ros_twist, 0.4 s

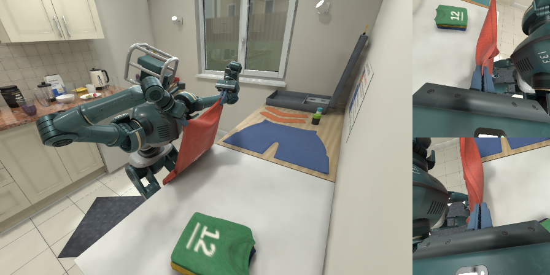R 329 -119 1150, -1 61 -79, 100 1 0, 3. L 327 166 1149, 1 -72 -70, -100 -1 -1, 3. Base. Camera 797 -615 1460, -51 70 -49, 82 57 -3

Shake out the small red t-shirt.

right_twist: {linear: {x: 0.099, y: 0.010, z: -0.067}, angular: {x: -0.04, y: 0.00, z: -0.10}}
right_gripper: {position: 0.006}
left_twist: {linear: {x: 0.099, y: 0.009, z: -0.065}, angular: {x: 0.08, y: 0.00, z: 0.10}}
left_gripper: {position: 0.001}
cmd_vel: {linear: {x: 0.001, y: 0.000}, angular: {z: 0.000}}
